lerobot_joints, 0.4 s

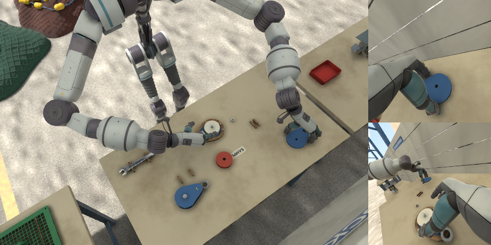R joints 59 53 -65 102 113 -36 7, 606 -67 108, -38 71 -59, 88 47 0, 68, tips 21 -2 153, 21 118 155, 9 55 93. L joints 75 40 -74 75 34 -69 75, 867 321 21, 0 0 -100, -85 -52 0, 101, tips 21 3 153, 30 -119 155, 6 -118 155. Torso joints 540. Base. Camera 1106 -381 1227, -45 20 -87, 54 84 -9
{"right_j1.pos": 58.8, "right_j2.pos": 53.3, "right_j3.pos": -64.6, "right_j4.pos": 102.4, "right_j5.pos": 112.5, "right_j6.pos": -36.1, "right_j7.pos": 7.5, "right_grip.pos": 57, "right_thumb_x.pos": 21.4, "right_thumb_y.pos": -1.7, "right_thumb_z.pos": 153.4, "right_index_x.pos": 21.4, "right_index_y.pos": 118.0, "right_index_z.pos": 154.7, "right_middle_x.pos": 8.7, "right_middle_y.pos": 54.6, "right_middle_z.pos": 92.7, "left_j1.pos": 74.9, "left_j2.pos": 39.9, "left_j3.pos": -73.6, "left_j4.pos": 75.3, "left_j5.pos": 33.9, "left_j6.pos": -68.5, "left_j7.pos": 74.6, "left_grip.pos": 85, "left_thumb_x.pos": 21.5, "left_thumb_y.pos": 2.6, "left_thumb_z.pos": 153.5, "left_index_x.pos": 29.9, "left_index_y.pos": -118.5, "left_index_z.pos": 155.0, "left_middle_x.pos": 5.6, "left_middle_y.pos": -118.3, "left_middle_z.pos": 154.7, "t1.pos": 539.7, "forward.pos": 0.0, "left.pos": 0.0, "turn_left.pos": 0.0}

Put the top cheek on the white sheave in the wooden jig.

{"right_j1.pos": 58.8, "right_j2.pos": 53.3, "right_j3.pos": -64.6, "right_j4.pos": 102.4, "right_j5.pos": 112.5, "right_j6.pos": -36.1, "right_j7.pos": 7.4, "right_grip.pos": 57, "right_thumb_x.pos": 21.2, "right_thumb_y.pos": -2.4, "right_thumb_z.pos": 153.5, "right_index_x.pos": 21.4, "right_index_y.pos": 118.7, "right_index_z.pos": 154.6, "right_middle_x.pos": 8.7, "right_middle_y.pos": 54.7, "right_middle_z.pos": 92.9, "left_j1.pos": 75.0, "left_j2.pos": 40.0, "left_j3.pos": -73.5, "left_j4.pos": 75.3, "left_j5.pos": 34.0, "left_j6.pos": -68.7, "left_j7.pos": 74.5, "left_grip.pos": 60, "left_thumb_x.pos": 21.6, "left_thumb_y.pos": -12.9, "left_thumb_z.pos": 153.5, "left_index_x.pos": 29.8, "left_index_y.pos": -103.3, "left_index_z.pos": 155.0, "left_middle_x.pos": 5.6, "left_middle_y.pos": -101.1, "left_middle_z.pos": 154.5, "t1.pos": 539.8, "forward.pos": 0.0, "left.pos": 0.0, "turn_left.pos": 0.0}
